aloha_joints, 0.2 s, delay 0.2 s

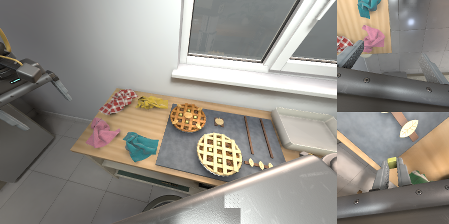R joints 79 117 -126 108 -44 -8 -136, 80 -645 84, 0 0 -100, 53 -85 0, 17. L joints 141 32 -118 119 -71 37 -143, 437 239 469, 1 0 -100, -70 71 0, 110. Torso joints 822. Base. Head -16 50. Camera 124 -22 734, 62 -18 -77, -28 -96 0
[2.467, 0.567, -2.063, 2.081, -1.243, 0.651, -2.495, 1.00, 1.379, 2.037, -2.201, 1.884, -0.774, -0.139, -2.371, 0.15, 0.822, 0.000, 0.000, 0.000, -0.279, 0.873]

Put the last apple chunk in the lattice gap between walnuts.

[2.469, 0.566, -2.063, 2.076, -1.245, 0.655, -2.499, 1.00, 1.370, 1.940, -2.140, 2.065, -0.847, -0.263, -2.250, 0.13, 0.821, 0.000, 0.000, 0.000, -0.281, 0.871]
